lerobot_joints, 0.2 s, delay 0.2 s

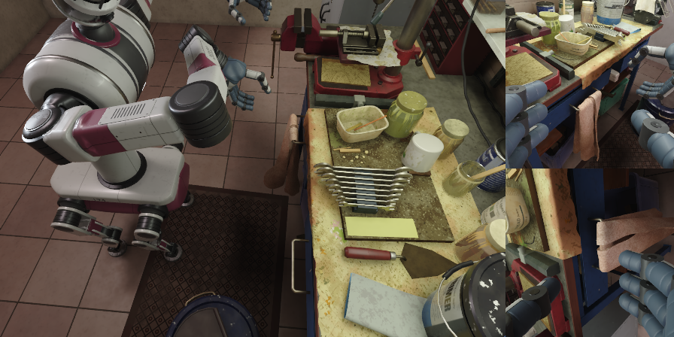R joints 131 5 85 116 60 96 112, 578 65 930, 71 0 -71, -71 0 -71, 55, tips 0 -37 145, 23 35 146, 0 36 146, -23 36 146. L joints 131 103 89 123 138 46 -135, 547 329 1039, 58 -74 -34, -79 -61 0, 80, tips 0 49 145, 23 -48 147, 0 -48 147, -23 -48 147. Torso joints 79. Camera 620 -621 1538, -5 56 -83, 100 8 0
{"right_j1.pos": 131.0, "right_j2.pos": 4.6, "right_j3.pos": 84.7, "right_j4.pos": 116.4, "right_j5.pos": 60.4, "right_j6.pos": 96.4, "right_j7.pos": 111.7, "right_grip.pos": 44, "right_thumb_x.pos": 0.0, "right_thumb_y.pos": -37.0, "right_thumb_z.pos": 144.8, "right_index_x.pos": 23.0, "right_index_y.pos": 35.5, "right_index_z.pos": 146.4, "right_middle_x.pos": 0.0, "right_middle_y.pos": 35.9, "right_middle_z.pos": 146.4, "right_ring_x.pos": -23.0, "right_ring_y.pos": 35.6, "right_ring_z.pos": 146.4, "left_j1.pos": 131.1, "left_j2.pos": 102.8, "left_j3.pos": 88.7, "left_j4.pos": 122.9, "left_j5.pos": 137.8, "left_j6.pos": 45.9, "left_j7.pos": -134.6, "left_grip.pos": 63, "left_thumb_x.pos": 0.0, "left_thumb_y.pos": 49.3, "left_thumb_z.pos": 145.0, "left_index_x.pos": 23.0, "left_index_y.pos": -47.8, "left_index_z.pos": 146.6, "left_middle_x.pos": 0.0, "left_middle_y.pos": -48.0, "left_middle_z.pos": 146.5, "left_ring_x.pos": -23.0, "left_ring_y.pos": -47.7, "left_ring_z.pos": 146.8, "t1.pos": 79.2}

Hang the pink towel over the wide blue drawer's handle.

{"done": true}
